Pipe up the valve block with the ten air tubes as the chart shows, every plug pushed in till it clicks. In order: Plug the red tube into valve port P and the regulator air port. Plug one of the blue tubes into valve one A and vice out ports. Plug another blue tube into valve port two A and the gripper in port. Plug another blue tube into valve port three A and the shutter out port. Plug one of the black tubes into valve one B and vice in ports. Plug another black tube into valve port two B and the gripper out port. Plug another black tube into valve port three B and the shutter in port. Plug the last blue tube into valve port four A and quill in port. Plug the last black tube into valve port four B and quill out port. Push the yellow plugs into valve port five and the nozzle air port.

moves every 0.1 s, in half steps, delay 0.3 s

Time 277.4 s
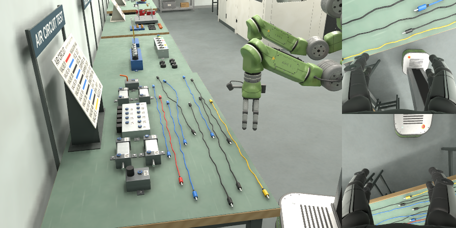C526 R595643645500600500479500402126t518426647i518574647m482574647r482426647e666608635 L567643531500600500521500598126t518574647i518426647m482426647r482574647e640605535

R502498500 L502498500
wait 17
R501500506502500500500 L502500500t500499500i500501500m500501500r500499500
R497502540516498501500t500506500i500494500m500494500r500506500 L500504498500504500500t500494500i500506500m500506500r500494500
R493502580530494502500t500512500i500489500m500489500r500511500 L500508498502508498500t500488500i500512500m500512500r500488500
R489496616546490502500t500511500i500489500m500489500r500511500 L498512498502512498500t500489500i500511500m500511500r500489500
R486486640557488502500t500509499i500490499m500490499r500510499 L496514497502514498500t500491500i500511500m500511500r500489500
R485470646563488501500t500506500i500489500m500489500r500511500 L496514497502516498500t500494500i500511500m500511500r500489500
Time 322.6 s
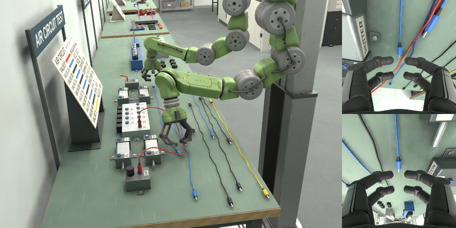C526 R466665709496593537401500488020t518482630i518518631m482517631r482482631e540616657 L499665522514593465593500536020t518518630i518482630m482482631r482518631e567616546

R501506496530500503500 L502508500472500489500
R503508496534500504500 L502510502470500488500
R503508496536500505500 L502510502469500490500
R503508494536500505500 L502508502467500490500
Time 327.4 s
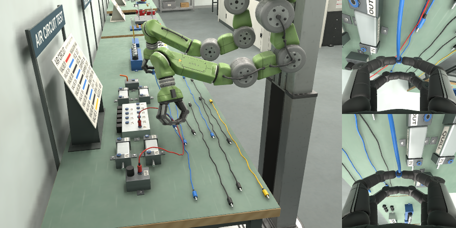C526 R469643678496597526400498491007t519488630i518512630m482504629r482494629e543607649 L496646526516590460592501539008t519511630i518488630m482495631r482505631e562603548

R468510374468502498500 L439510511530498514500t500489493i501517489m500518487r500481486
R470510376468502498500 L441512511532500514500t499487492i501520487m500521485r500479484
R470510376468502498500 L441512511532500516500t499486490i501522485m500523482r500477481
R472508377470502498500 L441510511532498516500t500484489i501524483m500525480r500475479
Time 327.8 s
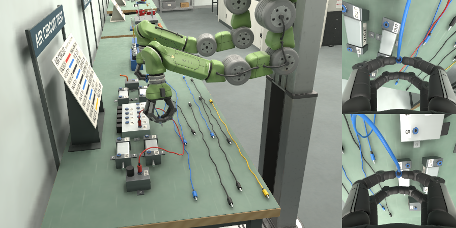C526 R461645648498600500400498493007t519488630i518512630m482504629r482494629e537601646 L482643528505599485591502541008t519511630i518488630m482495631r482505631e553600544

R476506390472502499500 L441510513532498516500t501482487i501527480m500527477r500473476
R477506402474502499500e473508481 L441512513530498516500i501527480e469488478
R478506409476502500500 L443512512528498513500i501527480
R480506411478502500500 L445510512528498513500i501527480
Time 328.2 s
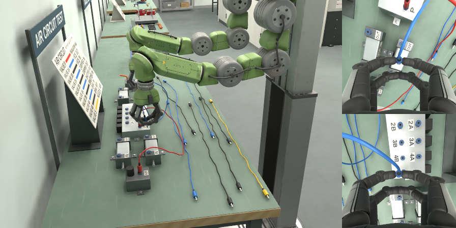C526 R455647621501598478400499495007t519488630i518512630m482504629r482494629e531598641 L468645531495600508591501542008t517511630i518488630m482495631r482505631e545599539

R480506411478502500500 L445510512528498515500i501527480
R480508411478502500500 L447510513528498515500i502527480
R478506409478502500500 L449510513526498513500i502527480
R479506413478502500500 L453510514524498513500i502527480
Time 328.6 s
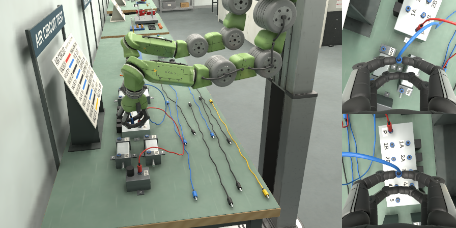C526 R450649600502592462400500496007t519488630i518512630m482504629r482494629e525599637 L454647534486595529590500544007t519511630i518488630m482495630r482505631e538596535

R484504430482502501500 L468506510519498510500i502527480
R491502450487500502500 L480504507511498506500i502527480
R496498475 Lt499484489i502525482m500525480r500474479
R501496492496502501500i501472478 L501500504502500502500t499487492i502520487m500521485r500479485
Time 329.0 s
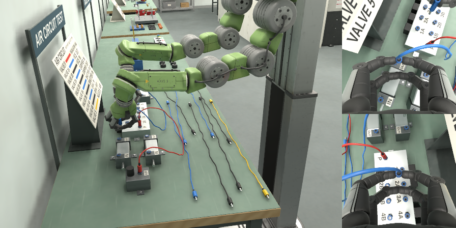C526 R445650581502585448400501497007t519488630i518512630m482504629r482494629e519598632 L442649537477585547590499545007t519511630i518488630m482495630r482505631e531595530

Rt499515491i501476483m500480485r500520485 Lt500491494i502515491m500516490r500484489
Rt499511494i501481488m500485490r500515490 L504498503t501492495i502513492m500514491r500485490
R502500502t500508495i501485491m500489493r500511493 Li502513492
Ri501485491 Li502513492
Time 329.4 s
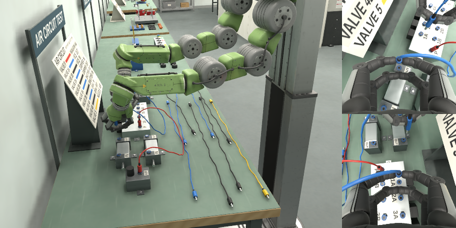C526 R444651573502582443400500497007t519488630i518512630m482504629r482494629e518598630 L439650538475582551589499545008t518511630i518488630m482495631r482505631e529595529

Ri501485491 Li502513492
Li502513492
Li503513492
Li503513492
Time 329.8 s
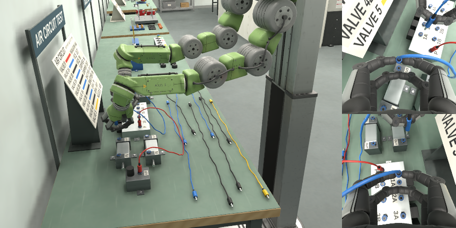C526 R444651574501582443400500497007t519488630i518512631m482505629r482494630e518598630 L439650538474582551589500545008t519511630i518488630m482495631r482505631e530595529

Ri501485491 Li503513492
Ri501485491 Li503513492
Ri501485491 L504498503i503513492
R504498503i501485491 Li503513492
Ri501485491 Li503513492
Ri501485491 Li503513492
Rt499510495m500488493r500513493 L502498502i503513492
Li503513492
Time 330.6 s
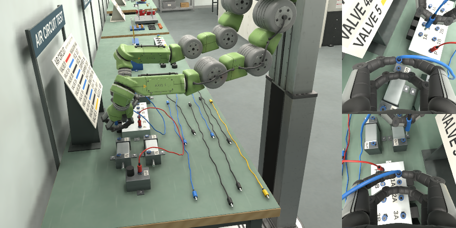C526 R444651574502582443400500497007t519488630i518512631m482505629r482494630e518598630 L439650538474582551589500545008t519511630i518488630m482495631r482505631e530596529

R501502504 L504502499i503513492
R502510513 L508510491i503513492
R503520519 L511518486i503513492
R502528521 L511526484i503513492
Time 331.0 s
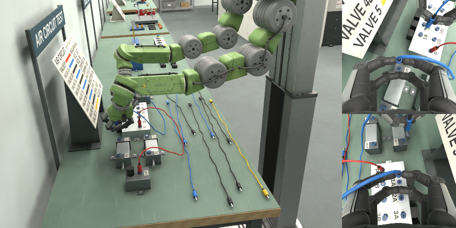C526 R444651574501582443400500497007t518488630i518512631m482505630r482494630e518598630 L439650538474582551589500545008t519511630i518488630m482495631r482505631e530595529

R501530516 L510528488i503513492
R501526508 L505524495i503513492
R502522502 L502522500i503513492
R502520500 L504520501i504513492
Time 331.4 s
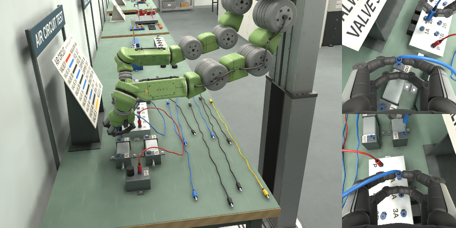C526 R444656577502582443400500497007t518488631i518512631m482505630r482494630e518600631 L441655535475582551589499545008t519511630i518488630m482495631r482505631e530597528

R504518501 L504518501i504513492
R504514501 L504514501i504513492
R504508503 L504508503i504513492
R504506503t501512493i500482489m500485490r500515490 Lt500491494i504515491m500516489r500484489
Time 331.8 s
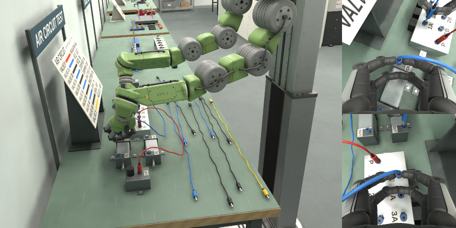C526 R443661578502582443400500497007t518488631i518512631m482505630r482494630e518601632 L441659534475582551589500545008t519511630i518488630m482495631r482505631e530599528

Rt501513492i500479487m500483488r500518488 L502504502t500489493i504517489m500518487r500481486
Rt500515490i500477484m500480485r500520485 Lt500487492i504520487m500521485r500479484
Rt500517489i500474482m500478483r500522483 Lt499486490i504522485m500523482r500477481
Rt500518487i500472479m500476480r500524480 Lt499484489i503525483m500525480r500475479
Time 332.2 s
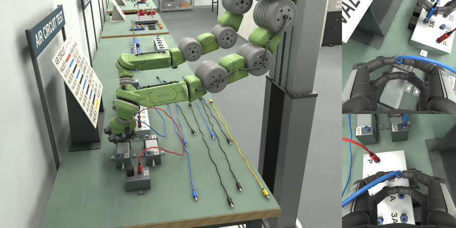C526 R443662578501582442400500497007t518488630i518512631m482505630r482494630e518602632 L441661534474582551589500545008t519511630i518488630m482495631r482505631e530599527

Rt500519486i500471478m500475479r500525479 Lt500483487i503527480m500527477r500473476
Lt501483488i503527480
Li503527480
R504506501 L502504500i503527480
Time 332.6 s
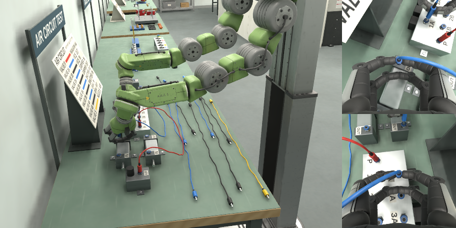C526 R443662578501582442400500498007t519489630i518512631m482505629r482494630e518602632 L441661534474582551589500545008t517511630i518488630m482495631r482505631e530599527

R502512500 L502510502i503527480
R502518500 L502516502i503527480
R502520500 L501518504i503527480
R504522501504500499500 L502520502496500497500i503527480
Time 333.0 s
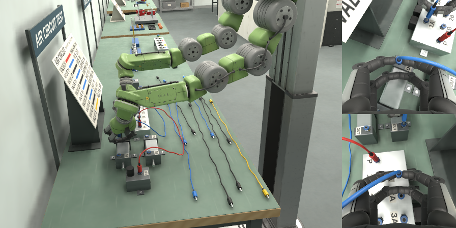C526 R443663578501582442400500498007t519489630i518512631m482505629r482495630e517602632 L441661534474582551589500545008t517511630i518488630m482495630r482505631e530599527

R504524501513500498500 L502522502491500494500i503527480
R504524503519500497500 L502524502485500491500i503527480
R502522502523500498500 L502524500482500489500i503527480
R503520505521500498500 L502518500483500491500i503527480
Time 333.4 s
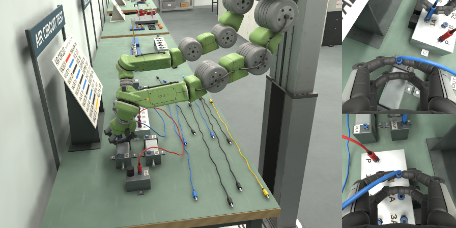C526 R443664578501582443400499497007t519489630i518512631m482505629r482495630e517602631 L441662534474583550589501545008t518511630i518487630m482495630r482505631e529599527

R503522505513500498500 Li503526481
Li503526481
Li503526481
Li503526481
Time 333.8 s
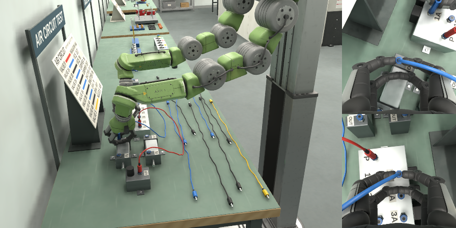C526 R443664578500589454400499497007t519489630i518512630m482505629r482495630e516600628 L441664534478588541589501545008t518512629i518488629m482495630r482505631e528598530

Li503526481
Li503526481
R503518505t500518488i500472480m500477481r500524481 L502516500t500490494i502516491m500517489r500483488
R504512503502500498500t500510494i500483489m500488491r500512490 L502510500500500498500t500499499i500502499m500502499r500498499
R502506502500498500500t500500499i500497498m500504499r500496499 L502504502500500500500t500501500i500500501m500499500r500501500
R502502502t500495501i500504500m500512501r500489501 L504500503t500501500i500498501m500499500
R504500501t500495502i500506501 L504496503500500500500t500502500i500498500m500499499r500501499
R504496501i500506501m500509502 Lt500502500i500497499m500498499r500502499
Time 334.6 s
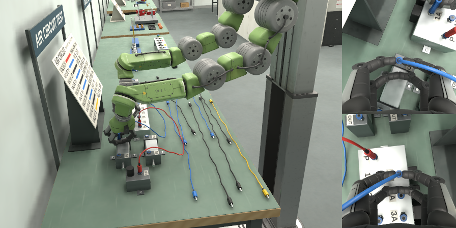C526 R443664578500589454400499497007t519489630i518512631m482505629r482495630e516600628 L441664534478588542589501545008t517512629i518488629m482495631r482505631e528598530

R504490503t499498500i500503500 L504490501t500506501i500495500m500492499r500508499
R505486507t499500499i500501500m500501500 L507480495t501505501i500496501m500491500r500509500
R504480511i500499500 L510464488t501502501i500499501
R503472517t500501500 L513448482498500500500t501498500i500501501
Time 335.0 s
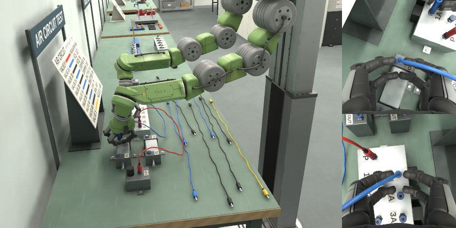C526 R443665578501589454400499496017t519483631i518517631m482516630r482485630e517601628 L441664534478588542589501545013t518515629i518486629m482492631r482507631e529599530

R507462526504500501500t500499500i500501500m500501500r500499500 L519432475491504496500t500499500i500500501m500497500r500503500
R517462538508500501500i500501500 L530418467481508492500m500498500
R531470552514498501500r500498500e509500508 L548420450475510491500i500499500e511474498
R543488565522496500500r500499500 L570448430473510491500
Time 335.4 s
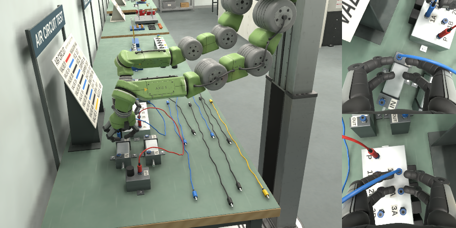C526 R443661580500589454400499496018t518483630i518517631m482517630r482484631e518600630 L443657532478589541589501545020t519518630i518483630m482484631r482516631e531597529

R552504573528496501500 L583474416473510491500
R554512573528496501500 L586488408474510489500
R552512573528496501500 L586490406474510489500
R551514575531496500500 L586490408474508489500
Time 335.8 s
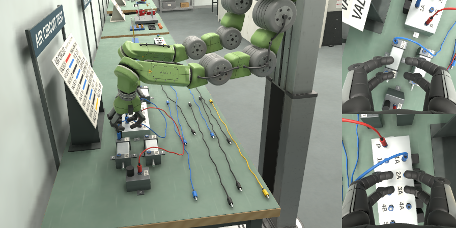C526 R449655591500593464400498495020t518482630i518518631m482518631r482482631e524600633 L452642520484595527592504539020t518518630i518482631m482482631r482518631e535593529

R553516575531496500500 L585494412474508489500
R553516575530496502500 L583504416474510489500
R553514575530496502500 L575518422476510489500
R554514573529496499500e526508505 L565530433477508492500e527544499
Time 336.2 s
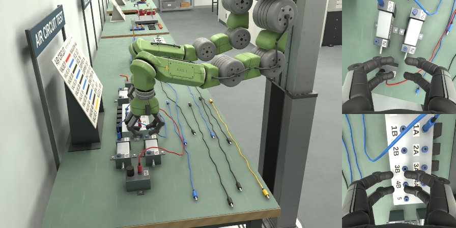C526 R458657605498598481400497492020t518482630i518518631m482518631r482482631e535604636 L469640502491599512594505533020t518518630i518482631m482482631r482518631e545594527

R552514573529496499500e547522511 L560540440477506492500e514530501
R552514573530496502500 L555548443479506492500
R550514570528496501500 L553552447479508494500
R546514561526498501500 L553554447479508494500
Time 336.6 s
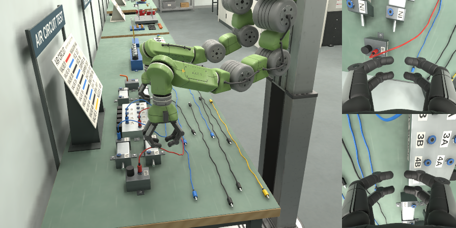C526 R470660623498600504401498489020t518482630i518518631m482518631r482482631e546607639 L487643483498600492597504525020t518518630i518482631m482482631r482518631e552600526

R541512554524498500500 L553552447479506494500
R538510550520498500500 L553554447479506494500
R532508545518498501500 L547548454481506494500
R524506533514498501500 L539538464485506495500
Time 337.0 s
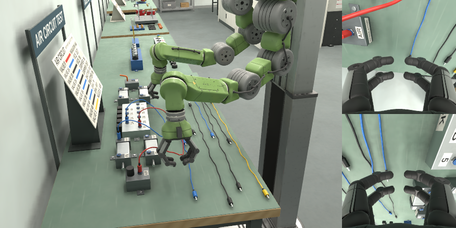C526 R480663639496597524401499486020t518482630i518518631m482518631r482482631e558612641 L499654470502598478598502520020t518518630i518482631m482482631r482518631e559608528

R515502519 L524524478489504496500
R506502509504500501500 L512510490
R502500502502500500500 L502502498
R502500500 Le500518502
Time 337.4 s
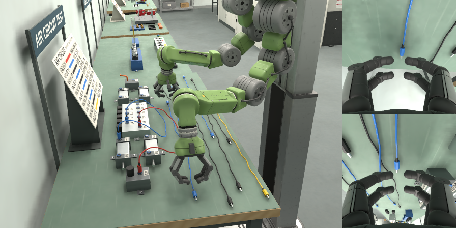C526 R487665648494593536401500484020t518482630i518518631m482518631r482482631e565614643 L509663460505594466599500515020t518518630i518482631m482482631r482518631e565615529

Le500518502
hold
hold
hold
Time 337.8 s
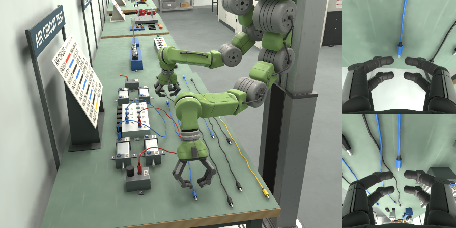C526 R487665649494593537401500484020t518482630i518518631m482518631r482482631e566614643 L510665458506593464599499515020t518518630i518482631m482482631r482518631e565617530

R502502500506502501500 L504500503494500501500
R500504500514502503500 L502502502486500499500
R500506498522502502500 L501506504476502498500
R502508498530502503500 L503508505470502497500
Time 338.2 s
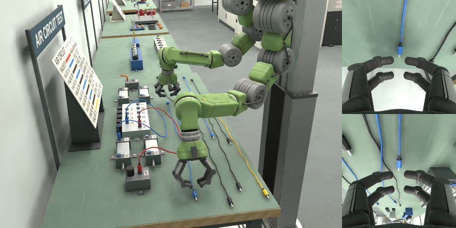C526 R488665649494593537401500484020t518482630i518518631m482518631r482482631e566614643 L510665458506593463599499515020t518518630i518482631m482482631r482518631e565618530

R502510498534502504500 L503510505466502496500
R503510496534502504500 L501508504464504497500
R503510494533502506500 L501508506464504497500
R503510496533502506500 L503510507466502496500
